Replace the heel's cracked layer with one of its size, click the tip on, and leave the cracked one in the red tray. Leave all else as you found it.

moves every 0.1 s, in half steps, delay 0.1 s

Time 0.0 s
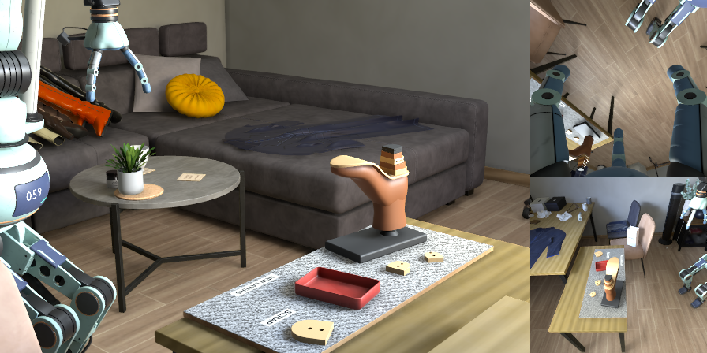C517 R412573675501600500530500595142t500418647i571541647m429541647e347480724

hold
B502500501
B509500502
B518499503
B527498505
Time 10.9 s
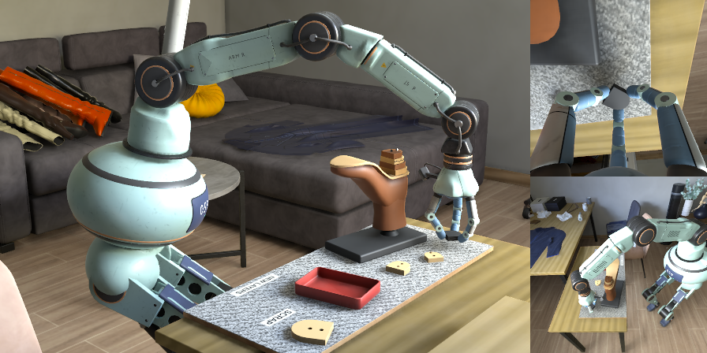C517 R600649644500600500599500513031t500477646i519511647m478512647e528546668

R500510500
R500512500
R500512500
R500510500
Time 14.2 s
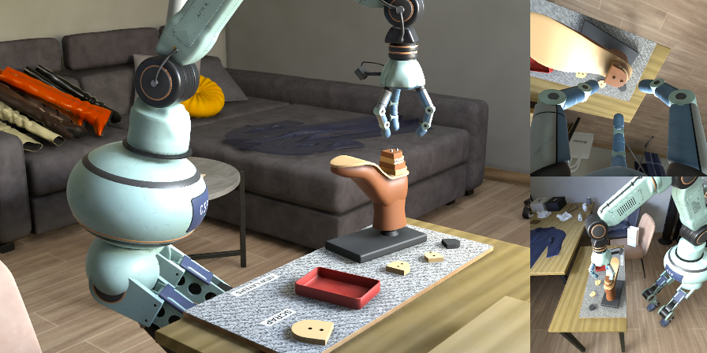C517 R568592652501600500580499560066t500459646i536520646m464521647e494495679

R490510503
hold
hold
hold
R500512500t500504500i496498500m504498500
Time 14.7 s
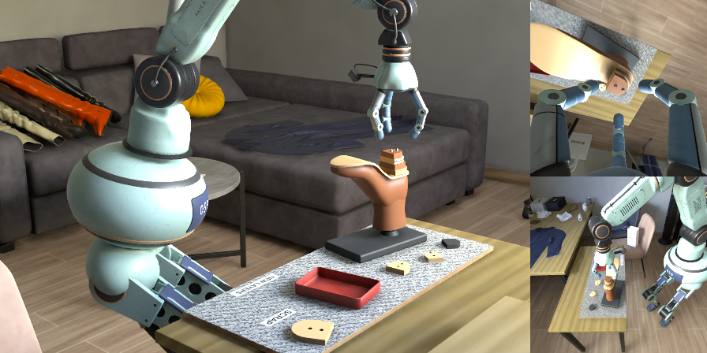C517 R567593653500600500579500561066t500459646i536520646m464521647e493495679

R500526500
R502536500t500505500i496498500m504498500
R502540502t500504500i496498500m504497500
R502536502t500504500i496498500m504497500
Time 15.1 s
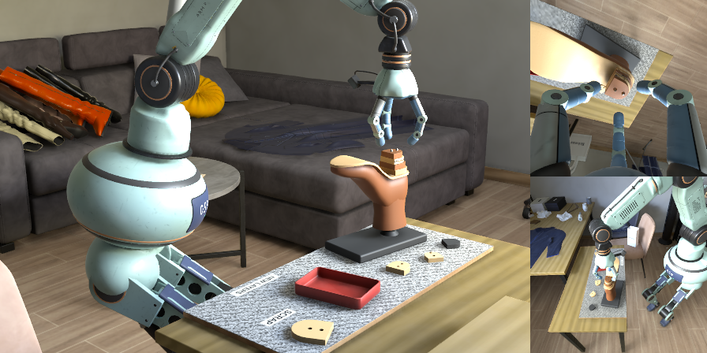C517 R567598652500600500579500561058t500463646i532518646m468519647e495496679

R500524500t500504500i496498500m504497500
Rt500504500i496498500m504498500
Rt500504500i496498500m504498500
R500500500t500504500i496498500m504498500
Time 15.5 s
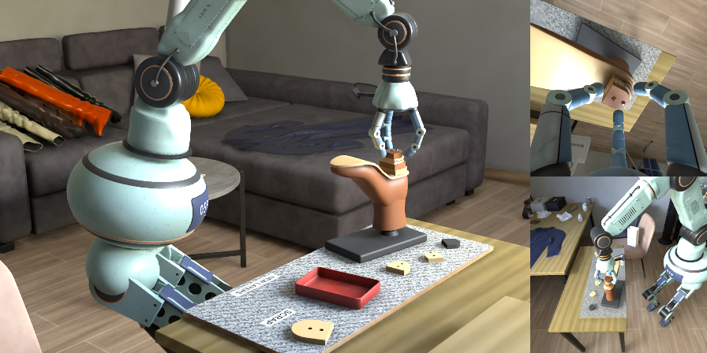C517 R567603653500600500579500561048t500468646i528516646m472516647e497498678

Rt500504500i496498500m504498500
Rt500504500i496498500m504498500
Rt500504500i496498500m504498500
Rt500504500i496498500m504498500
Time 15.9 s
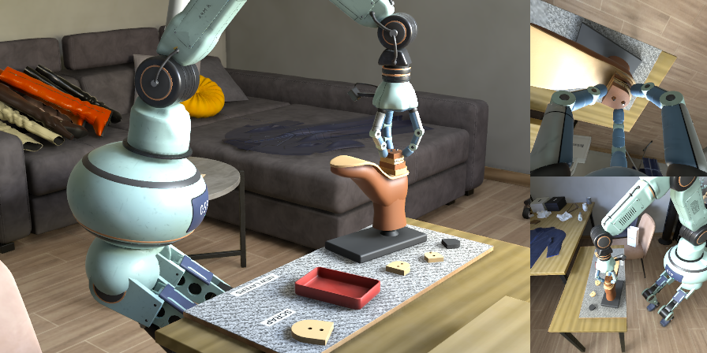C517 R567603653500600500579500561038t500473646i524514646m476514647e497498678

Rt500499500i496498500m500500499
Rt500499500i496498500
Rt500502499i499499499m503498499
R500498500t500506499i495497498m508495498
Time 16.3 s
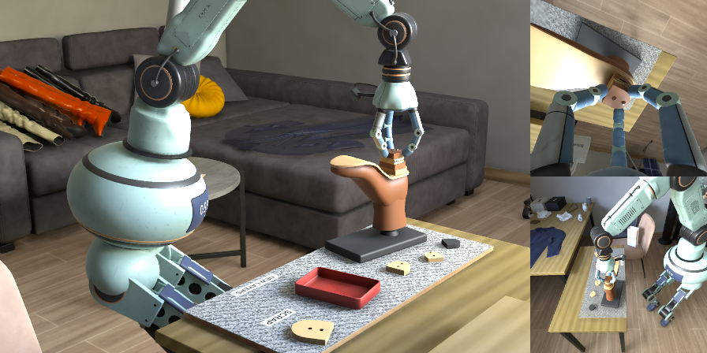C517 R567603653500600500579500561035t500473647i520512647m477513646e497498678

R500490500t500506498
R500480500i494497498m507496498
R500468500500498500500
R503460494
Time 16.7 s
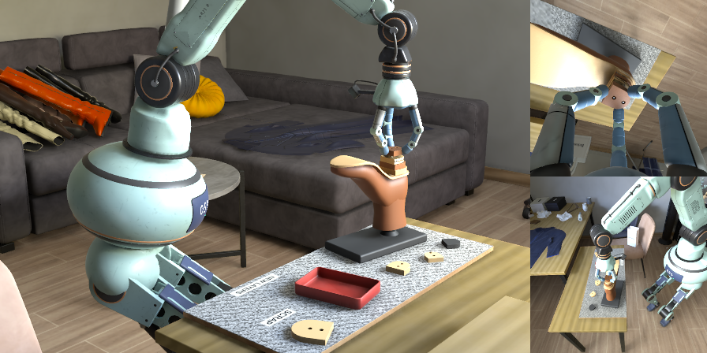C517 R567601653500600500579500561033t500475646i520512646m478513647e496497678

R506466479500494500500i495497498
R513480459500492500500
R521508438500488500500
R527534423500484500500
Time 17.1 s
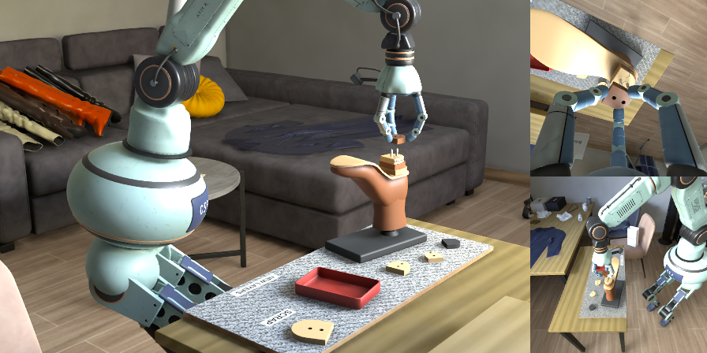C517 R569594646500600500576500565033t500475646i520512646m478513647e497499675

R527554419500480500500
R525562422500478500500t500506498i494496497m508496496
R522572426500478500500i493496497m509495496
R522576432498478498500i492496497m510495496
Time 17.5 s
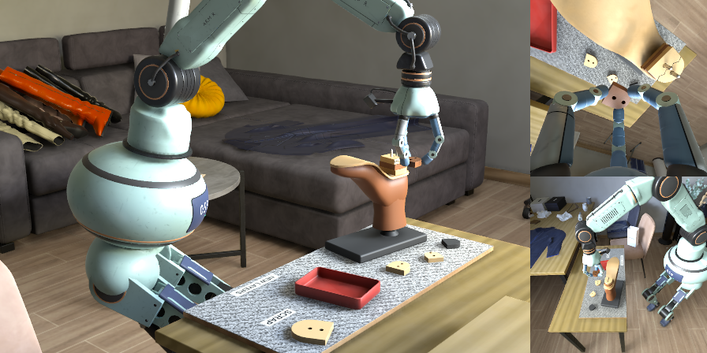C517 R575604631500600501566500575033t500475646i520512646m478513647e505508667

R521584438498478498500m509495497
R518586448500478500500t500507498
R515592455500478500500
R512596465498480498500
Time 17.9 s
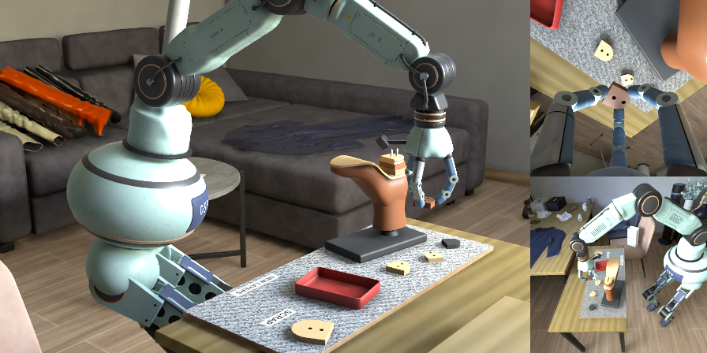C517 R579622617499600501553500585032t500475646i520511646m479513646e513523657

R507596477498482498500
R504592484498484498500
R503574492498490500500
R500556498500494500500
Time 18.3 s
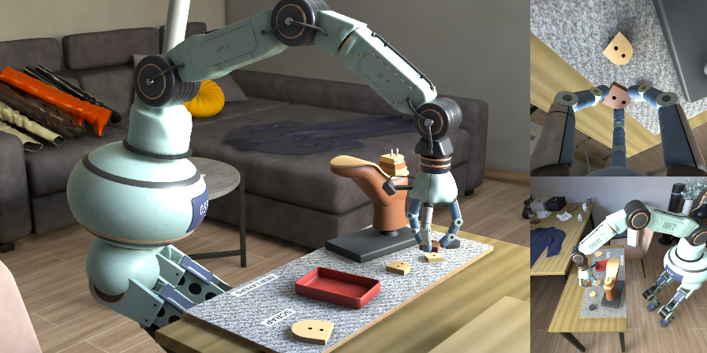C517 R581645611500600500539500592032t500475646i520512646m479513647e519541651

R500536500t500505498i493497497m508495496
R500522500t500504499i495498498m507496497
hold
hold
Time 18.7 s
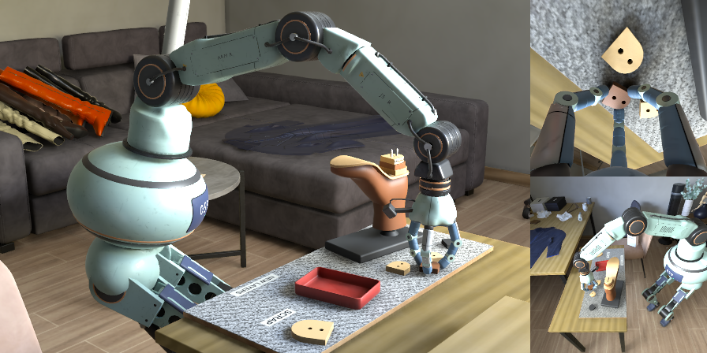C517 R582652611500600500538500593033t500475646i520512646m479513646e520544650

Rt500503499i495498498m505497498
R500498500t500501499i498499499m502499499
R500492500t500499500i501501500m499501500
R500482500t500497500i503502500m497502500
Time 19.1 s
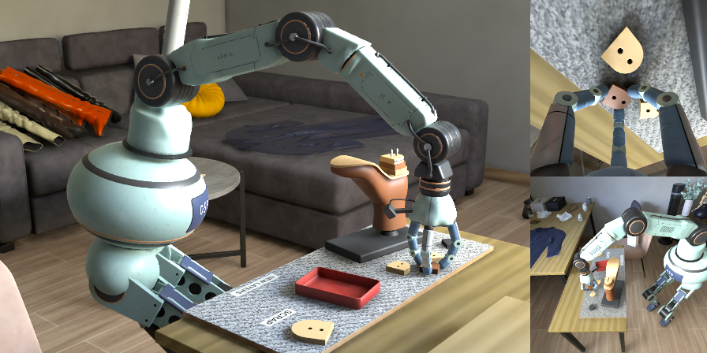C517 R582651611500600500538500593035t500474646i521512646m478514646e520544651

R500460500500504500500t500495500i505503500m496502500
R500436502500508500500t500484500i515509500m485508500
R501416508500512500500t500485500i515508500
R502402514500516500500
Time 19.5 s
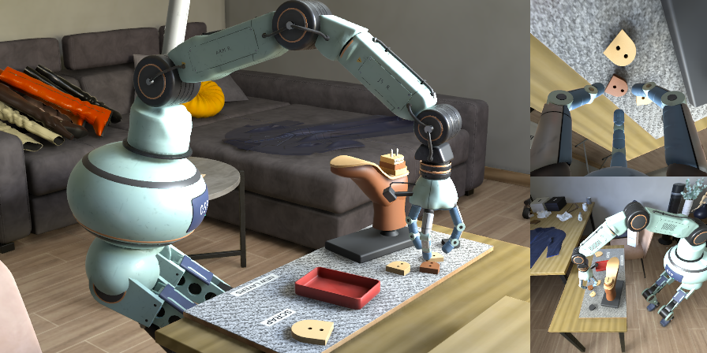C517 R582638612500600500543500590060t500461647i532519647m467519647e517535653

R503398525500520500500
R502398534500522500500i502501500m499500500
R499406546500522502500
R498412556500522502500
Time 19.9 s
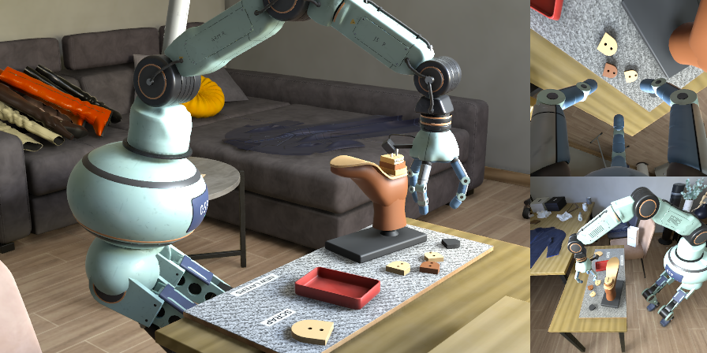C517 R582619618501600500555500584070t500457647i537521646m463522647e514524657

R493418566500522500500
R485426575502522500500
R477436582502522500500
R468448585502520502500
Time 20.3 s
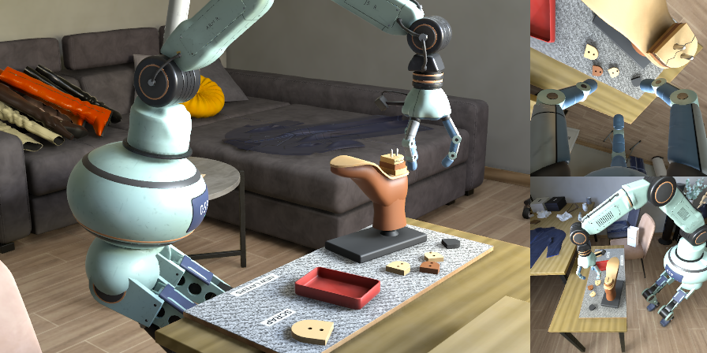C517 R578600635501600500570500571070t500457647i537521646m463521647e505507670

R460460584500518502500
R455474575500516500500
R464494554502512500500
R476508532
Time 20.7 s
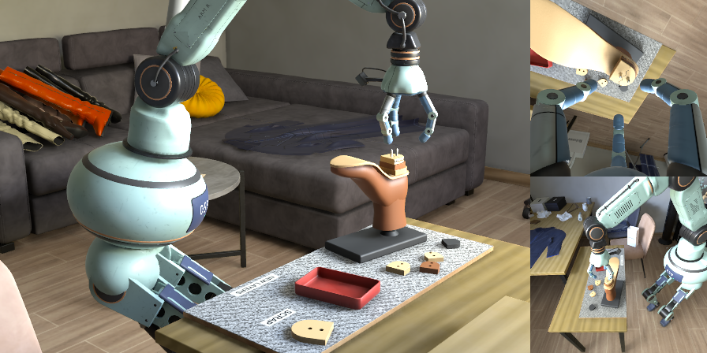C517 R570594650501600499578500563070t500457647i537521646m463521647e497498677

R488510515502502502500
hold
hold
hold
R500514498t500505500i496498500m504498500
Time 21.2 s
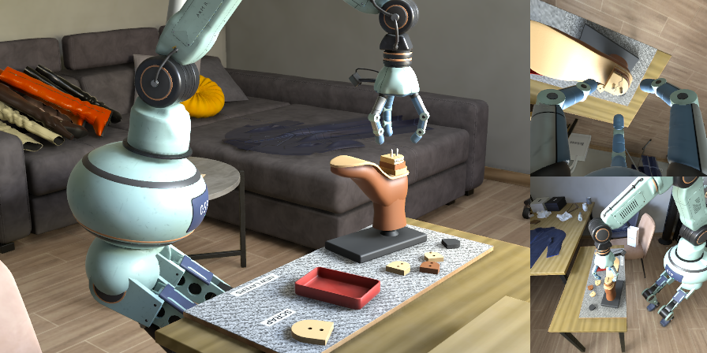C517 R568596653500600500579500562070t500457647i537521646m463521647e495496679

R500528498
R500538500500502500500t500505500i496498500m504498500
R500540500t500505500i496498500m504497500
R500534500t500505500i496498500m504497500
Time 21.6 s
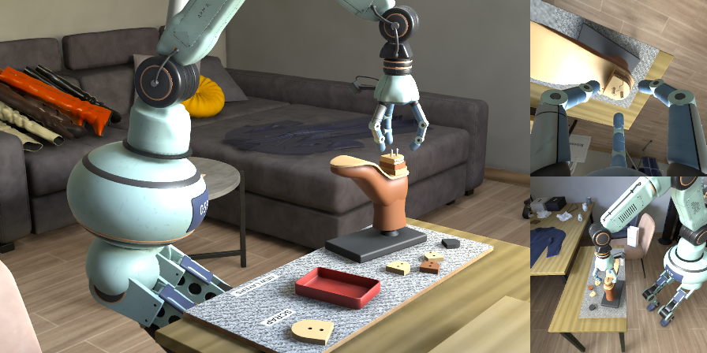C517 R568602653500600500579500561061t500462647i534520646m466520647e497498678

R500524500t500505500i496498500m504497500
R500512500t500505500i496497500m505498500
Rt500505500i496497500m505498500
Rt500505500i496497500m505498500
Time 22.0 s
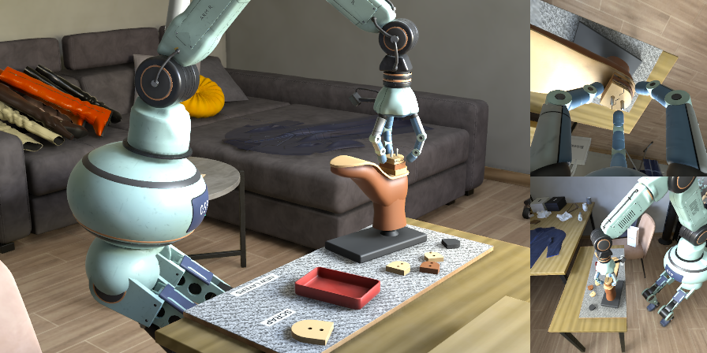C517 R568607653500600500579500561051t500467647i530518646m471517647e499499678

Rt500505500i496498500m504497500
Rt500505500i496498500m504497500
Rt500505500i496498500m504497500
Rt500500499i496498500m500499500
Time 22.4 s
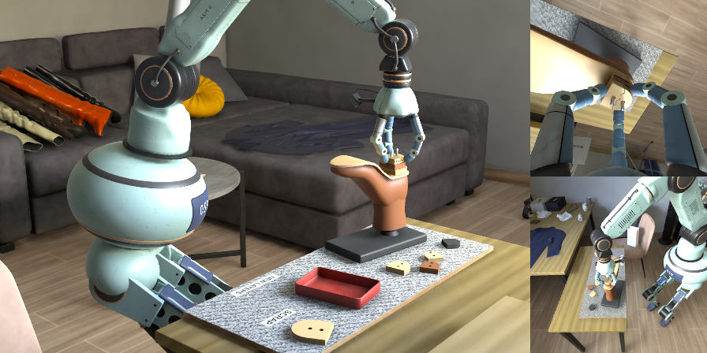C517 R568607653500600500579500561040t500473647i525514646m475514647e499499678

Rt500499499i496498500m500500499
Rt500503499i499500500m503498499
Rt500508498i496498498m508496497
R500498500i496497498m508495498
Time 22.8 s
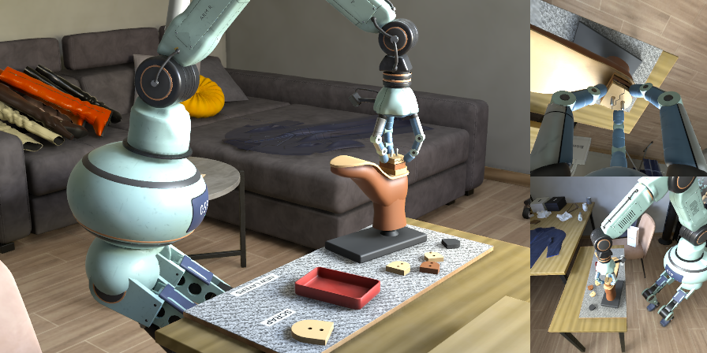C517 R568606653500600500579500561038t500473647i523513647m476514647e499499678

R500490500i495497498
R500480500
R500468500
R500462500
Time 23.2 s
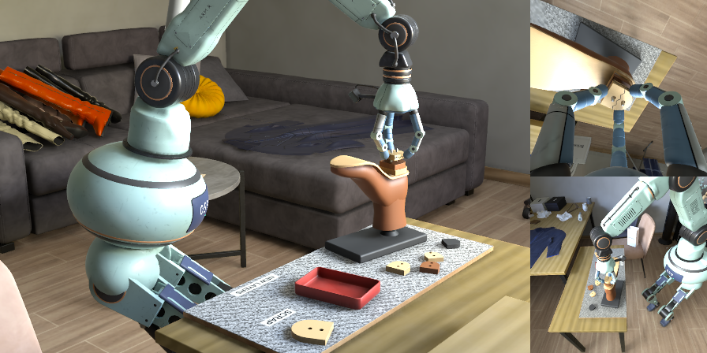C517 R568602653500600500579500561037t500474647i523513646m476514647e497498678

R503462494500496500500
R506466481500492500500
R509480455500488500500
R512500429500480500500
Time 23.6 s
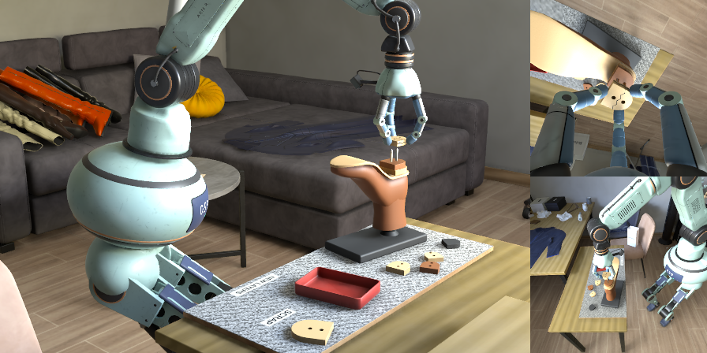C517 R569596650500600500577500564037t500474647i523513646m476514647e495497678

R510518413500474500500
R502528408500470500500
R493536405500468500500t500507498i494496498m508494497
R486542408500466500500i493495497m509493496
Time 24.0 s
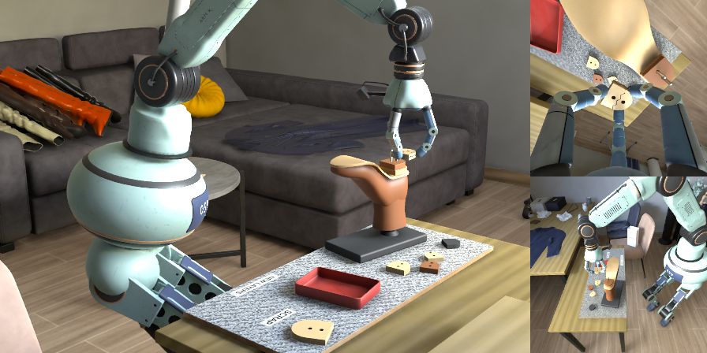C517 R570600631500600501562499579037t500474647i523513646m476514647e500503670

R480544411498464500500t500508498i492495497
R471548414498462500500
R465548420500462500500
R458550425500464500500t500508497
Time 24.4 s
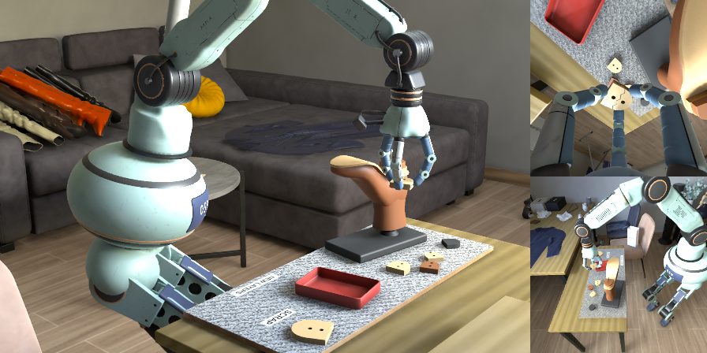C517 R564611609500600501534499594037t500474647i522513646m476514647e503512657

R454550428498464498500
R447552434498462498500
R443554437500464500500
R438556443500464502500
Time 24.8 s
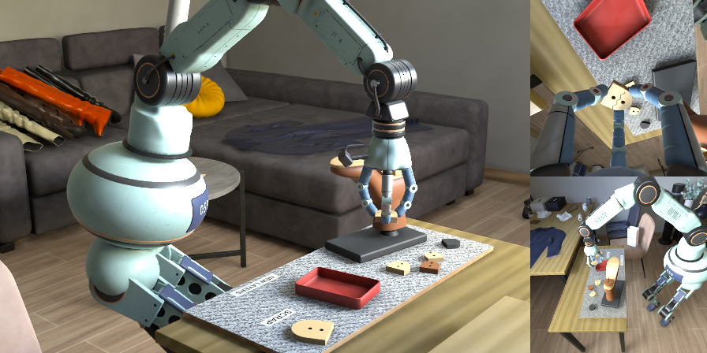C517 R554621595501600500510499599037t500474647i522513646m476514647e502515650

R437556451498466500500
R434556456498468500500
R436558463500472500500
R441560469500476500500
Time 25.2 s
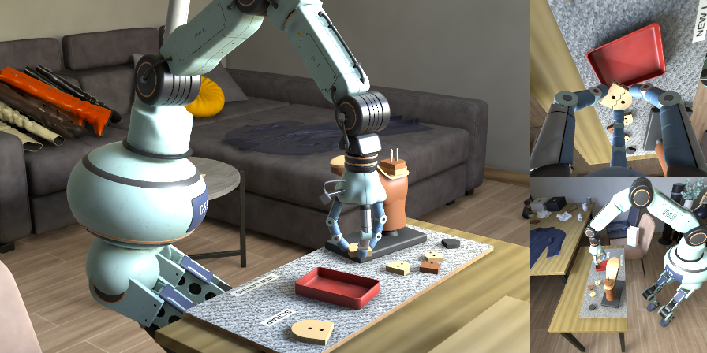C517 R540634584500600500485500599037t500474647i522513646m476514647e499520641

R462550484500482500500t500507498i494496498m507494497
R481534494498488500500t500506498i495497498m506495498
R492520497
hold
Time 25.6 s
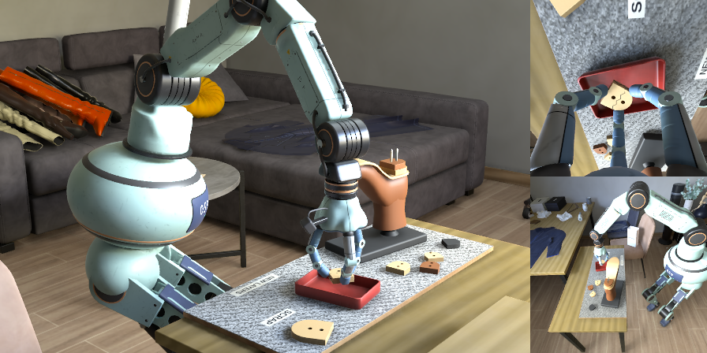C517 R533644581500600500473500596037t500474647i523513646m476514647e498525635

R500500500500500500500
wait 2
R500504498
R500508498
R500510498
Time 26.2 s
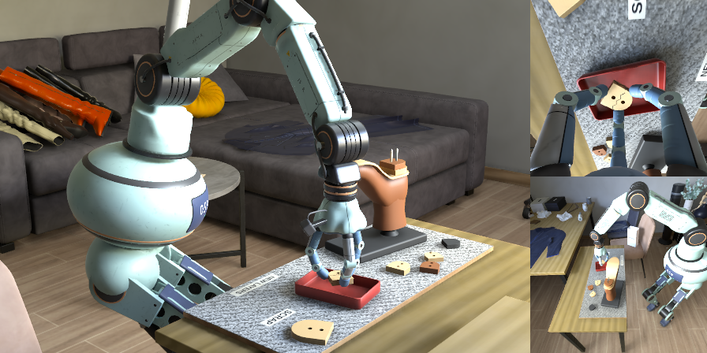C517 R533644581500600500473500596037t500474647i522513646m476514647e498525635

R500510500
R500510500
R500510500
R500510500
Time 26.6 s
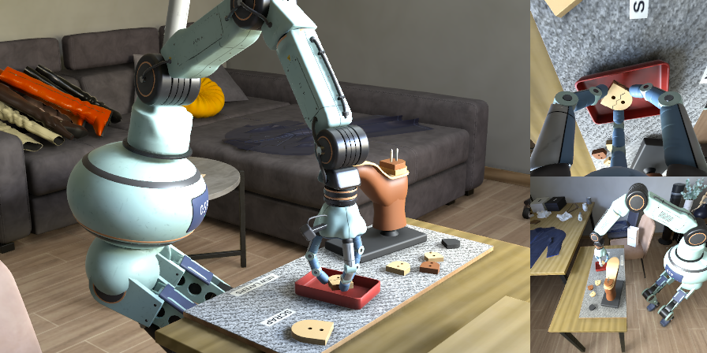C517 R533647580500600500473500596037t500474647i522513646m476514647e498527634

R502510500
R502510500
R500510500
R498510500
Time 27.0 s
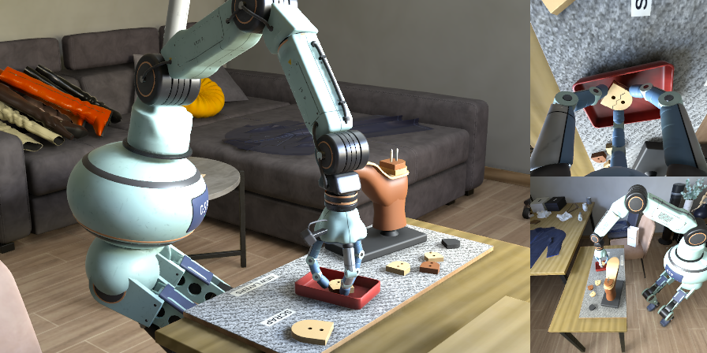C517 R533649580500600500473500596037t500474647i522513646m476514647e499529634

R500510500
R500510500
R500510500
R500506500
